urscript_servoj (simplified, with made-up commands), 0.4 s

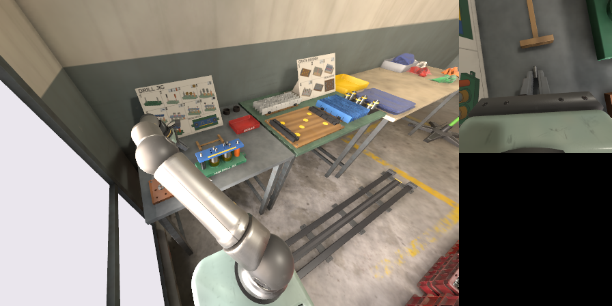R joints -37 57 -34 64 -2 73 106, 661 123 15, 0 -50 -86, -100 0 0, 10. Torso joints 407. Base. Head -22 46. Camera 7 120 599, 64 -26 -72, -37 -93 0
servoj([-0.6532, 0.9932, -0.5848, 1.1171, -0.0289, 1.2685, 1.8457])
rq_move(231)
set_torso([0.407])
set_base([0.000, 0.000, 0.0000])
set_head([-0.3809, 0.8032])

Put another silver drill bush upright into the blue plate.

servoj([-0.6596, 0.9263, -0.5760, 1.1693, -0.0695, 1.2984, 1.7346])
rq_move(254)
set_base([0.000, 0.000, -0.0001])
set_head([-0.3794, 0.8031])
